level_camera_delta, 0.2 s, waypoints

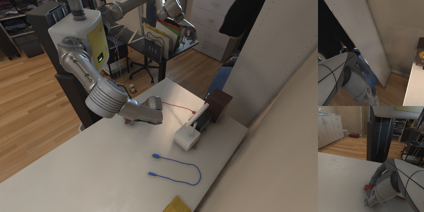R -155 759 529, -37 87 -34, -66 1 75, 0, tips 18 40 122, 20 63 123, 7 47 73, -11 44 65. L 202 466 941, 2 98 -18, -99 0 -14, 16, tips 16 -28 122, 18 -73 123, 7 -47 80, -11 -44 71. Base. Camera 763, 3 75 66, 100 -4 0

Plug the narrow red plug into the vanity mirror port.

R500500500t501514494i501486493m500500498r500501498 L500500500500500500499t500500500i500500500m500500500r500500499 B500500500
